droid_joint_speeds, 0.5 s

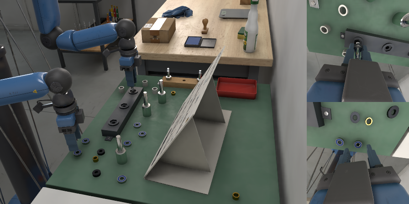R joints -18 -24 120 0 -97 0, 278 -152 55, 0 0 -100, 31 -95 0, 50. L joints 0 -11 115 0 -104 -1, 362 214 81, 0 0 -100, -2 -100 0, 23. Torso joints 762. Base. Camera 743 -810 669, -23 81 -54, 97 24 -7

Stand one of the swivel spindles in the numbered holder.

[0.00, 0.00, 0.00, 0.00, 0.00, 0.00, 0.47, 0.00, 0.00, -0.06, 0.00, 0.06, 0.00, 1.00, 0.000, 0.000, 0.000, 0.000]
